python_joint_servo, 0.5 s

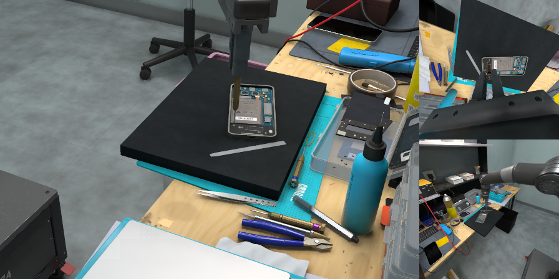R joints -20 57 -37 61 32 72 132, 788 31 136, -1 0 -100, -57 82 1, 13. Camera 1056 -688 532, -32 76 -57, 91 42 4
arm.servo_j([-0.344, 0.992, -0.640, 1.058, 0.556, 1.257, 2.301])
arm.gripper.move(0.013)

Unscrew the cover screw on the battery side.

arm.servo_j([-0.344, 0.994, -0.638, 1.059, 0.557, 1.252, 2.301])
arm.gripper.move(0.011)
